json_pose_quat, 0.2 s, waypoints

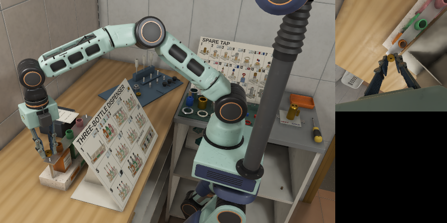R 558 305 1021, -1 1 -100, -50 -87 0, 23. Base. Camera -11 902 1722, 23 -79 -57, -95 -32 7
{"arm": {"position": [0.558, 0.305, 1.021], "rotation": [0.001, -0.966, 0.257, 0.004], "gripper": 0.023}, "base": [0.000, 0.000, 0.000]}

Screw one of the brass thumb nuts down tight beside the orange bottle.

{"arm": {"position": [0.558, 0.305, 1.019], "rotation": [0.002, -0.966, 0.257, 0.004], "gripper": 0.014}}
